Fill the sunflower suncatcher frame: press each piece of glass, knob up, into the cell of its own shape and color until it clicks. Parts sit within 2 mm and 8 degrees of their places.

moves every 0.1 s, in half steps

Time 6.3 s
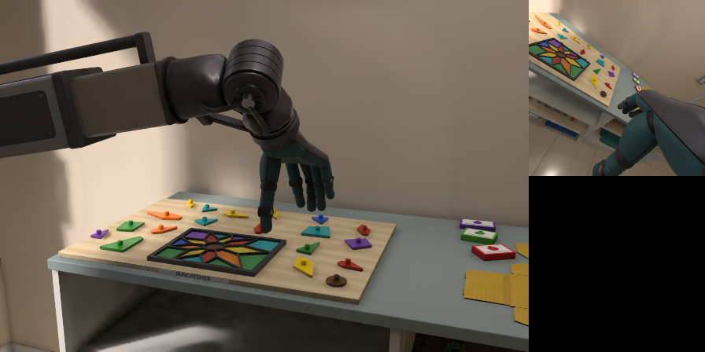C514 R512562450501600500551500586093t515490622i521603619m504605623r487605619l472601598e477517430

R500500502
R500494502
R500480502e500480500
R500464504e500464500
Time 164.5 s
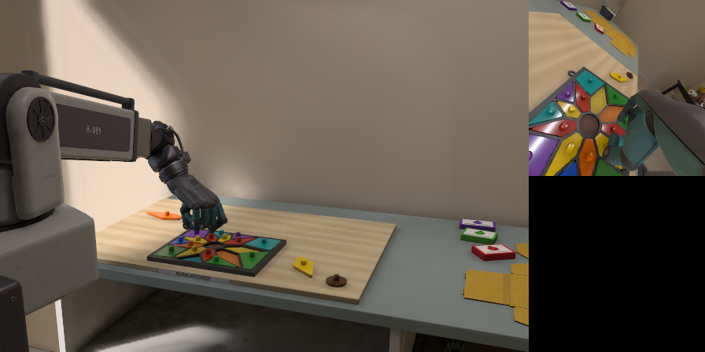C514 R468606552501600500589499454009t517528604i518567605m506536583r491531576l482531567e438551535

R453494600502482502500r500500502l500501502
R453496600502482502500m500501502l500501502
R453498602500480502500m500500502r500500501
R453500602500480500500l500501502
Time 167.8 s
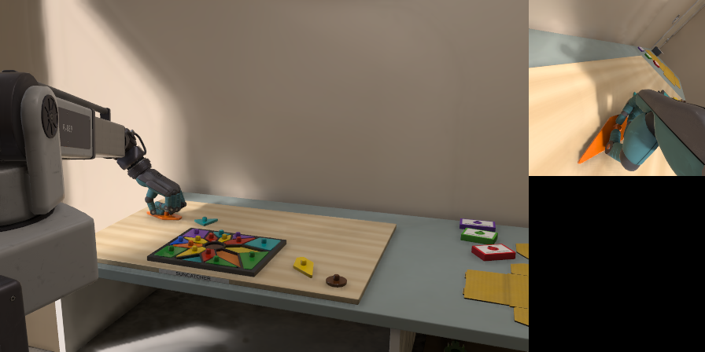C514 R438617615501600501600499492000t517534603i519558603m507536585r492531577l482531568e411563588

Rm500498496r500499496l501499496
R502496500m500498496r500499496l501500497
R502492500m500498496r500499496l501500497
R502486502i501497498m500499496r500499496
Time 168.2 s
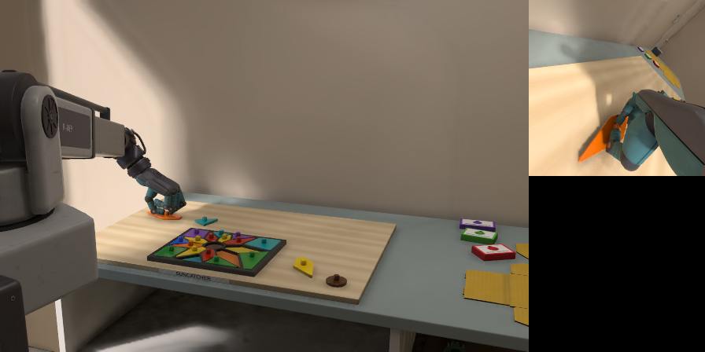C514 R437616615501600501600499492000t517535604i519558604m507533580r492530572l483531564e411562588

R502484502
R502488500m500500498r500500496l501500499
Rm500500498
R502496500
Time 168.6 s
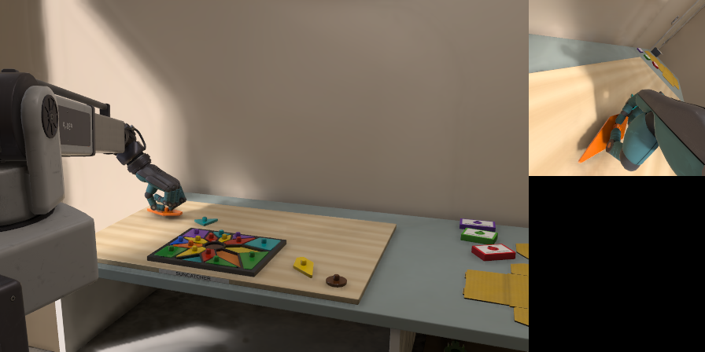C514 R438614615501600501600499492000t517536604i519558604m507533577r492529569l483531561e411560588

R502498500
hold
R502498500500498500500
R506488497500496500500
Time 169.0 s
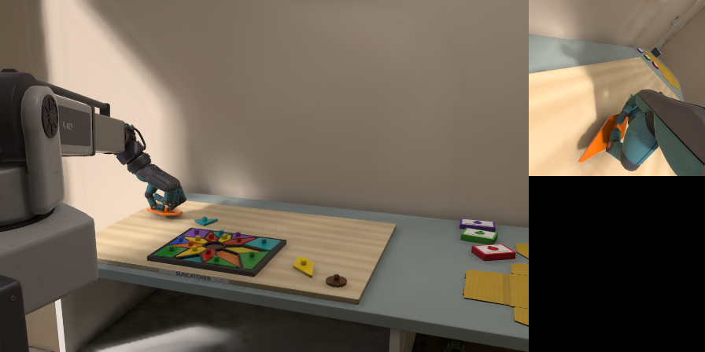C514 R438614615501600501600499493000t517536604i519558604m507533576r492529569l483531561e411560588

R507478491500492500500
R514474480500482500500
R521474469500470500500
R531476454500456500500
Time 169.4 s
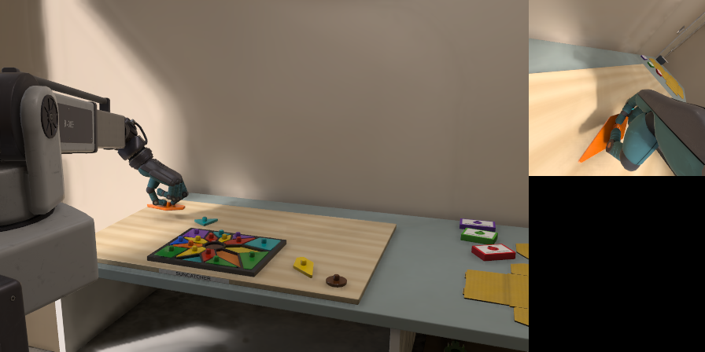C514 R440609611501600501600499506000t517536604i519558604m507533576r492529569l483531561e413555580

R538478443500444500500
R543484437500436500500
R543490433500434500500
R545492432500432500500
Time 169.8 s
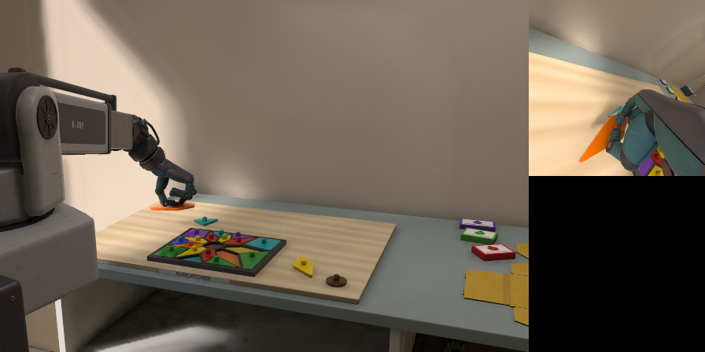C514 R449606598501600501587499550000t517536604i519558604m507533576r492529569l483531561e424552556

R547494432500432500500
R547496432500432502500
R545498432500432502500
R547498432500432500500
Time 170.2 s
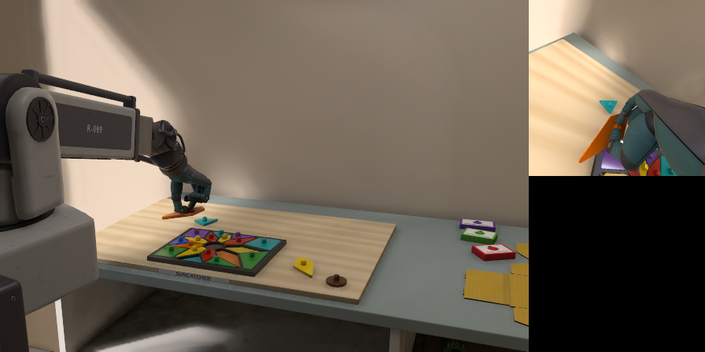C514 R458605583500600501552499586000t517536604i519558604m507533576r492529569l483531561e441550533

R547498432500432500500
R545500432498432500500
R545502432498432500500
R545504434500430500500
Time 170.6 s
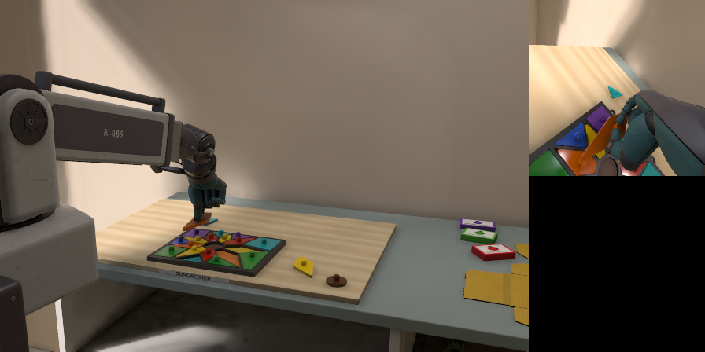C514 R468605568501600500504500600000t517536604i519558604m507533576r492529569l483531561e459550518

R545504434500430500500
R543506435500430502500
R543508435498430502500
R541508439498436500500
